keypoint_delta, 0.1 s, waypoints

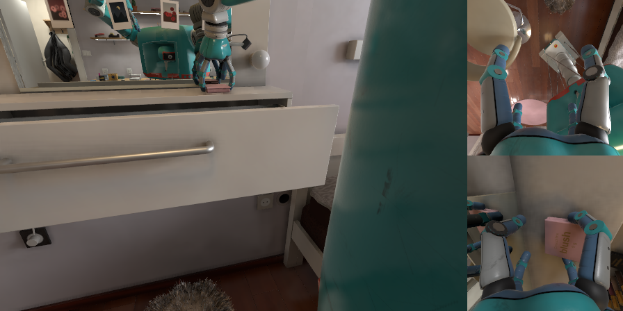R -57 67 706, -8 94 33, -52 25 -82, 86, tips 0 -46 124, 52 0 123, 0 53 123, -46 0 123. L -223 -132 75, 0 100 0, 51 0 86, 126, tips 0 73 123, 73 0 123, 0 -73 123, -73 0 123. Camera 263, 0 40 92, 100 0 0

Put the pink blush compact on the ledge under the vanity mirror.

R500500500493503488508496512t500500500i458500490m500457490r500500500 L501499500499501500499501500
